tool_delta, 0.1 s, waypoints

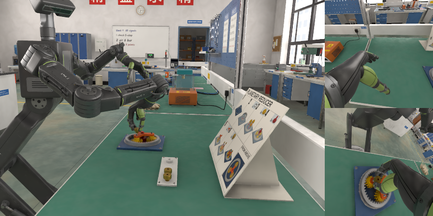R -104 318 1126, 0 100 0, -77 0 63, 19, tips 15 29 124, 23 62 125, 6 63 125, -10 43 56, -22 42 51. L -140 145 1599, 18 84 -52, -95 1 -32, 96, tips 15 12 123, 21 -106 124, 4 -106 125, -13 -107 122, -28 -104 102. Base. Camera 399, 0 20 98, 100 -2 0

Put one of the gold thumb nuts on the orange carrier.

R503500502500500500485t500511497i500495499m500494498r500500500l500500500 L500500500500501500500 B500500500
